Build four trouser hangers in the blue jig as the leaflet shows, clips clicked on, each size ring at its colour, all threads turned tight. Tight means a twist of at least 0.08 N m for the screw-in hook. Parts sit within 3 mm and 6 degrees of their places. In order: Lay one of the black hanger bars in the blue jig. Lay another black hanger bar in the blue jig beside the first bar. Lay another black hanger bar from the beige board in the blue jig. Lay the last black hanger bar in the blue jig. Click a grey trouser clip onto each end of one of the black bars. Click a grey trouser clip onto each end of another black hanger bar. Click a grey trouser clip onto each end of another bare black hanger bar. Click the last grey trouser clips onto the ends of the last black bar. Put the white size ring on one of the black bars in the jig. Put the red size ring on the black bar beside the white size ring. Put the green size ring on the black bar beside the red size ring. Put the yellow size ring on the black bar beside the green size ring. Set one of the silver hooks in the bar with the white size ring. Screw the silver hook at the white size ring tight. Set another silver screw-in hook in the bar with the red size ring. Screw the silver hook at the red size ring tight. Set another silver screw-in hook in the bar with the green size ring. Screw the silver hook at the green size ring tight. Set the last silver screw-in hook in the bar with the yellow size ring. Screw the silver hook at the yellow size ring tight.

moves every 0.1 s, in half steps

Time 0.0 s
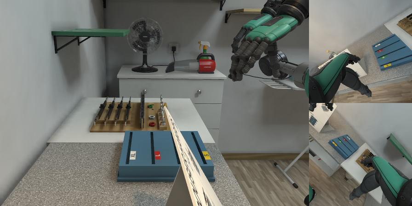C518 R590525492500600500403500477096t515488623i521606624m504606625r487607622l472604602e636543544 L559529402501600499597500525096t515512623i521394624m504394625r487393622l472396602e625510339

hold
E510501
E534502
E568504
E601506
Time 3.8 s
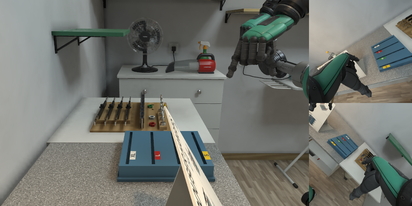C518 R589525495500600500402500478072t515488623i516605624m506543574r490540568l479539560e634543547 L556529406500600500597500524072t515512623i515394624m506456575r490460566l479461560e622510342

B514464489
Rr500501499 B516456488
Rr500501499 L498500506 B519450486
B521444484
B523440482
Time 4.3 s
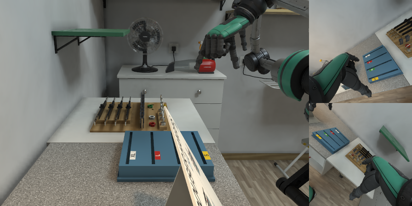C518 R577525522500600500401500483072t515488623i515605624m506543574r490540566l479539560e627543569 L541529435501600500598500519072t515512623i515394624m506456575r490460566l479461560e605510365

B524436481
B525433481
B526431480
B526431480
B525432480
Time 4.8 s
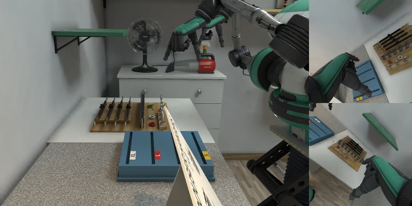C518 R564525561500600500401500490072t515488623i515605624m506543574r490540566l479539560e617543603 L521529477501600499599499512072t515512623i515394624m506456575r490460566l479461560e581510401

R502498499 B524434481
B523438482
B522443484
B520449485
B517456487
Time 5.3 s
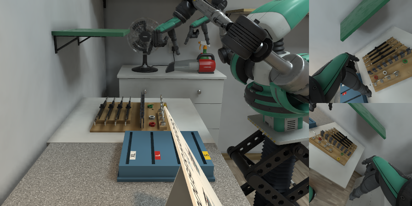C518 R555525595500600499400500496072t515488623i515605624m506543574r490540566l479539560e610543634 L507529513501600499600499506072t515512623i515394624m506456575r490460566l479461560e562510435

B514463489
B511471492
B508480494
B504489497
hold
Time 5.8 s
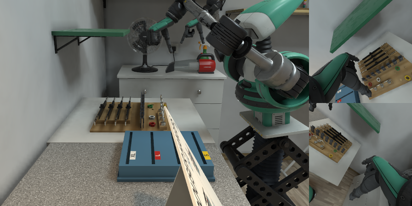C518 R552525608500600499400500498072t515488623i515605624m506543574r490540566l479539560e607543648 L502530527501600499600499504072t515512623i515394624m506456575r490460566l479461560e554510450

hold
hold
hold
hold
hold
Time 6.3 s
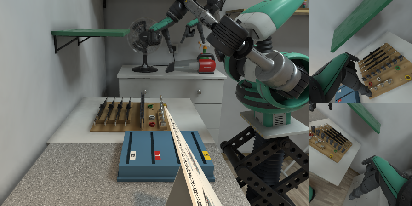C518 R552525607500600500400500498072t515488623i515605624m506543574r490540566l479539560e607543648 L502529526501600499600499504072t515512623i515394624m506456575r490460566l479461560e554510450

R500500500
R496500501498502502500
R489502506494504501500
R481506513490506500500
R476510518486506501500
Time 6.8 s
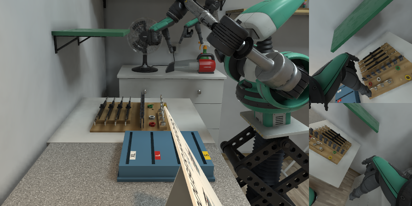C518 R549526608500600495400500501072t515488623i515605624m506543574r490540566l479539560e608544648 L502529526501600499600499504072t515512623i515394624m506456575r490460566l479461560e554510450

R470514521484508501500
R463518522479510502500e494532499 Le500500500
R457522523477510502500e488538498
R451526522475510504500e487540496
R443532522475510502500e485542495
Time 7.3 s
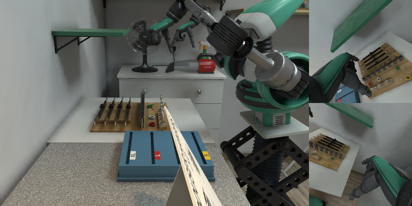C518 R538532613497597475400500509072t515488623i515605624m506543574r490540566l479539560e606553648 L502529526501600499600500504072t515512623i515394624m506456575r490460566l479461560e554510450

R436536517475510502500e481544494
R429544511473510501500e471548491
R422546504473508501500e468544488
R418550493476506500500e459548482
R414554480478504500500e453544479
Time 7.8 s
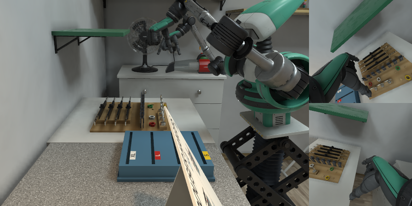C518 R519543613496589454401503515072t515488623i515606624m506543574r490540566l479539560e599563646 L502529526500600499600500504072t515512623i515394624m506456575r490460566l479461560e554510450

R409552465480502500500e447540476
R407554450482500499500e444536473
R410550439486498499500e440530471
R412546427490496500500e439524468
R417542418493494503500e439516466
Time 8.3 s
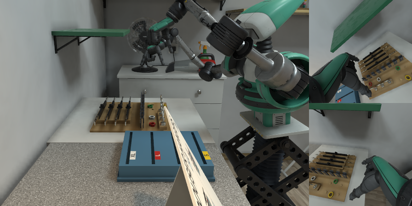C518 R496556597499582443401506512072t515488623i515606624m506543574r490540566l479539560e584571639 L502529526501600499600499504072t515512623i515394624m506456575r490460566l479461560e554510450

R423538411497494504500e441510465
R432532406499494504500e443502465
R438528405504492503500e445496466
R448524409505492505500e449492468
R455520414507492505500e455490469
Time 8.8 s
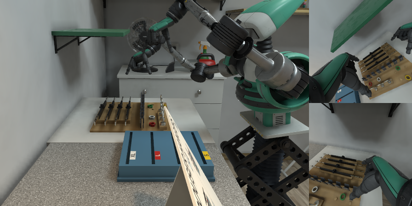C518 R480563573501584445400504504072t515488623i515606624m506543574r490540566l479539560e569571630 L502529526501600499600499504072t515512623i515394624m506456575r490460566l479461560e554510450

R464518420509492506500e460488472
R470514429509494506500e466484475
R476512441507494505500e473486479
R482508452507496505500e479488482
R486504463505496505500e484490487
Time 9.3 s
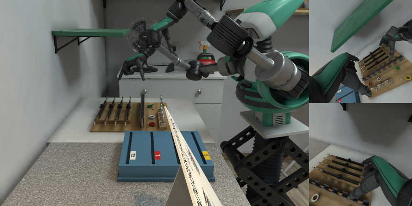C518 R473567558500588452400499499072t515488623i515606624m506543574r490540566l479539560e561567623 L502529526501600499600500504072t515512623i515394624m506456575r490460566l479461560e554510450

R493504474503498505500e489494492
R494502487
R499500496502500500500
hold
R502498500500500500500
hold
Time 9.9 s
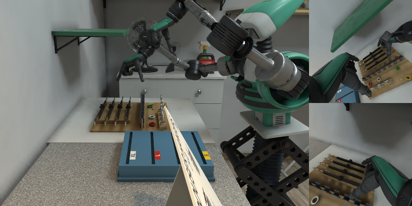C518 R472567555499588453400498498072t515488623i515606624m506543574r490540566l479539560e559567622 L502529526501600499600499504072t515512623i515394624m506456575r490460566l479461560e554510450

R500500500t500503501i500497501 L498502498t500497501i500503501
R500504500t500508502i500492502 L493514495504500501500t500491502i500508502
R500510500t500511501i500489501 L485528491508500499500t500489501i500511501
R500512500t500512500i500488500 L482536489510500500500t500489500i500513500
R498512500t500510500i500489500 L480536488508500499500t500490500i500511500
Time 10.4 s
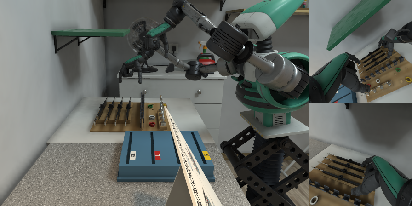C518 R472569555499588453400498498052t515501624i516591625m506543574r490540566l479539560e559567622 L499535524501600505600499504052t515499624i516409625m506456575r490460566l479461560e553513447

R498510500t500511500i500488500 L480538488508500501500t500489500i500512500
R500512500t500513500i500487500 L480538488510500502500t500487500i500513500
R500512500t500511500i500488500 L480538488510500500500t500489500i500512500
R500512500t500510500i500488500 L480538488510500500500t500490500i500512500
R500512502t500509500i500488500 L480538488510500500500t500491500i500512500
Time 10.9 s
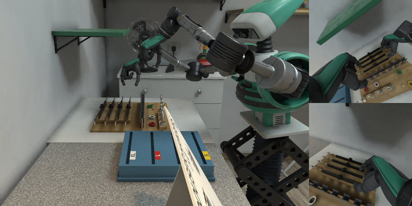C518 R472572555499588453400498498026t515517625i516573626m506543574r490540566l479539560e560569622 L494545522500599513600499504026t515483625i516428626m506456575r490460566l479461560e551521440

R500512502t500509500i500488500 L480538488510500500500t500491500i500512500e500524476
R500510500t500510500i500495500 L480538488510500502500t500490500i500505500e503522474
R500510500498500498500t500504500 L480538488510500502500t500496500
R500512500t501516496i502483495m500500499r500500498l500500499 L480538488510500500500t501484496i502517495m500500498r500500498l500499498
R500514500t500502500i500497500m500500501r500500499l500499500 L480538488508500499500t500498500i500502500m500500499r500500499l500499500
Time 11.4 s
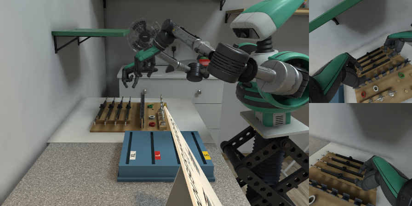C518 R471575555500588452400499498003t516532623i517557624m506543573r490540566l479539559e561570622 L488555519500598521600499503003t516468623i516444624m506456574r490460565l479461559e551527435

R500512500t500508498i500494498m501500500 L478538488508500499500t500493498i500506498l500500499
R500510502t502520493i503484493m500500498r500500498l500500498 L480538488510500500500t502481493i503515493m500500498r500500498l500500498
R500512500t500501500i500501500m500501500r500500501l500501500 L480538488510500502500t500499500i500499500m500500501r500500501l500501500
R500512500t499493502i498510503m500500501l500500501 L480538486510500502500t499507502i498490503l500500501
R500512500 L480538488510500500500t499509503
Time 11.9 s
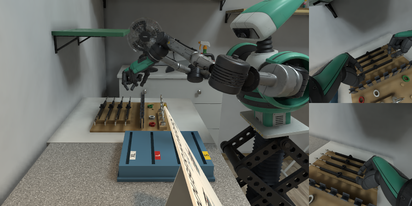C518 R471578555500588452400499498002t515534623i516559625m506544574r490540566l478539559e562571623 L483565516500596529600499503003t515466623i516441624m506456574r490460566l479461559e552535430

R500512502 L478538488510500500500
R500512502t500498501 L480538488510500502500e504518487
R500512500 L480538486510500502500
R500512500 L480538488510500500500
R498510500 L480538488510500500500
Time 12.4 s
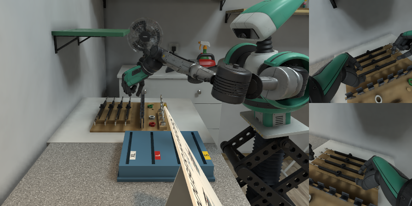C518 R471582556500588452400499498007t515531625i516562625m507544574r490540566l478539560e562572623 L478575514500593538600499503007t515469624i515438625m506456574r490460566l479461559e553541427

R498512500 L478538488508500499500
R500512500 L480538488508500501500
R500512500 L481538490510500502500
R500510502 L483534491510500502500
R500508500 L485526491506500499500
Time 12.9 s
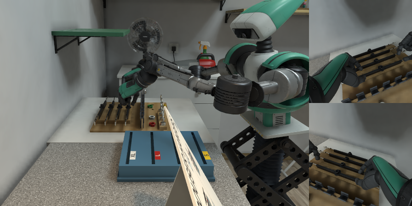C518 R471585556500588452400499498007t515531625i516562625m507544574r490540566l478539560e563573623 L473585511499589545600500502007t515469624i515438625m506456574r490460566l479461559e554548425

L489516492504500499500
R500502500 L494508497
hold
hold
L500500500
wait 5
R502498498 L502498498
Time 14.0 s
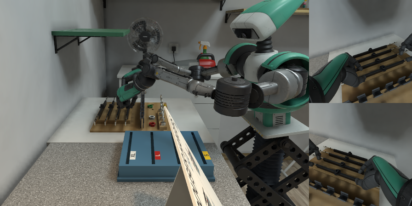C518 R471585556500588452400499498007t515531625i516562625m507544574r490540566l478539560e563574623 L471586510500589546600499502007t515469624i515438625m506456574r490460566l479461559e554549424

hold
hold
hold
R502518500500498498500 L500516500
R502538498t500504500i500498500 L500534500502500502500t500497500i500502500
R500550498t500506500i500496500 L500548500t500495500i500504500
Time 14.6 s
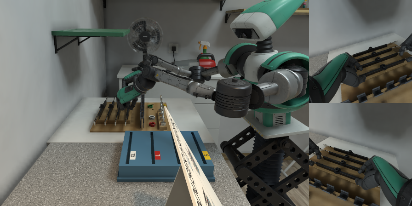C518 R471589555502588452400500497006t515532625i516562625m507544574r490540566l478539560e564575623 L472590510499589546600500502007t515469624i515438625m506456574r490460566l479461559e555551424

R500544498t500506500i500496500 L498544500t500495500e500512500
R500528500t500505500i500496500 L500530500t500496500i501504500
Rt500505500i501496500 Lt500496500i501504500
Rt500501500i501495500 Lt500496500i501504500
Rt500504498i500497499 Lt500499500i500501500
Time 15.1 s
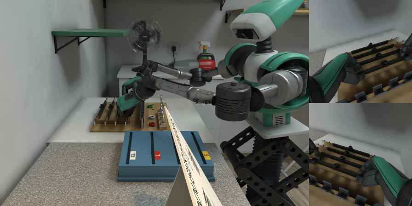C518 R471595555502588452400500497000t515537625i516557626m507543574r490540566l478539560e565577623 L471596510499589546600500502000t515463625i516443626m506456574r490460566l479461559e555553424

Rt501512496i502489496m500500498r500500498l501501498 Lt501492497i501508497m500500499r500500499l500500499
Rt502521492i503483492m500500497r500500497 Lt501484494i502515494m500500497r500500497l500500497
R502496500500498500500t502522491i503480491m500500497l501500497 L500498500t502479491i503520491l501500497
R502486500t502522491i503480491m500500497r500500497l501500497 L500486500m500500497r500500497
R500476498m500500497r500500497 L500474502i502520491m500500497r500500497l501499498
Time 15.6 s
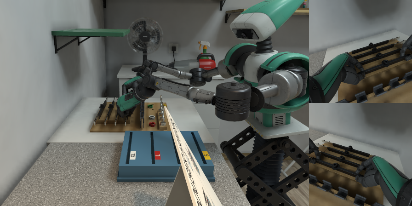C518 R471594556502588452400500496000t517538625i527554625m507544571r490540563l479539557e565577623 L471596510499589546600500503000t516462624i521445625m506456571r490460563l479461557e555553424

R501466496m500500497r500500497l500500498 L499464504500500500500m500500497l500500498
R501460492t501523491m500500497r500500497l500500498e490482500 L502460498t501479491m500500497r500500497l500500498
R515450474t503523491i495481491m500500497l500500498 L516452479m500500497r500500497l500500498
R531442451t504523490m500500497r500501497l500501498 L532442457
R545434431 L544436437t502479491m500500497r500499497l500499498
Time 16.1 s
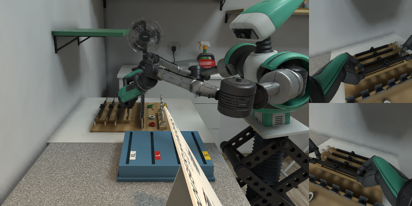C518 R474584551502588452400500496000t514539624i519555625m507544566r490540559l479540553e562573622 L474585506499589546600500503000t517462624i522445625m506456567r491460559l479460553e557549420

R551432424502500500500t507523491i500481492m500500497r500501498l500501498 L549434424
R554440418 L552440418m500500497l500499498e562478438
R554450414 L556450415502502500500m500499498r499499499l500499499e575482434
R560462407t504523490i494479489m500501499r499501499l500501499 L560462415
R563474402 L563474412t504479491r499499499
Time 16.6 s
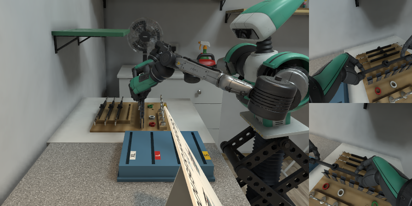C518 R487570531501588453400500497000t518538625i525554625m507544563r490541557l478541551e555570616 L487571485498588547600501503000t516462624i522445625m506455563r490458557l478459551e575544404

R563484400t505524490r500501499 L564484408
R562492404502498498500t510524490i501483492r500502499 L562494406
R562496406i502485493e470492444 L562498406
R562498406e470490440 L564500406
R562498404 L564500404
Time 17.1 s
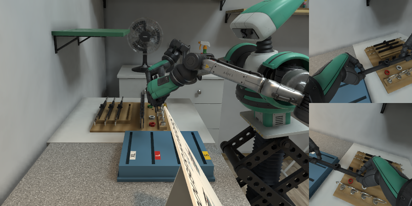C518 R503567507502589454400500496000t514538624i516555625m507545563r490543556l478542551e547569602 L503569461498588548600501503000t518462624i522445625m506455563r490458556l478459551e600545393

R564500404 L564502406500502498500
R562502404 L562502406
R562506406e480486421 L562508408t504479492i499520491r500499500
R560514407502500500500e480470429 L562516408502502498500
R559520409e484470430 L561524410i501519491
